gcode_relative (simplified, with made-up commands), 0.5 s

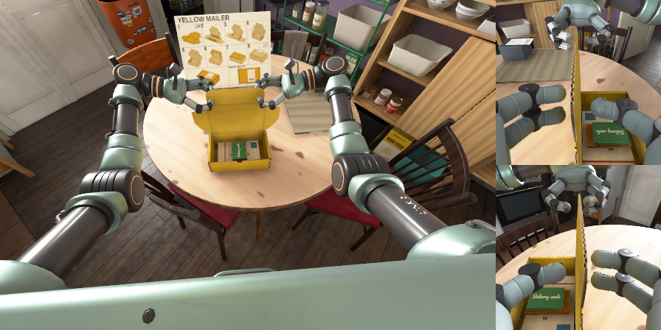R 646 -70 984, 2 95 -31, 100 0 7, 22, tips 0 -20 129, 12 19 131, -12 19 130. L 646 60 985, 2 -95 -31, -100 0 -7, 22, tips 0 20 129, 12 -19 131, -12 -19 130. Base. Camera 125 -5 1395, 54 -4 -84, -8 -100 0

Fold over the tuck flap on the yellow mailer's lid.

T2 G91 G1 X0.4 Y-1.6 Z0.3 A0.0 B0.0 C0.0 S21.5
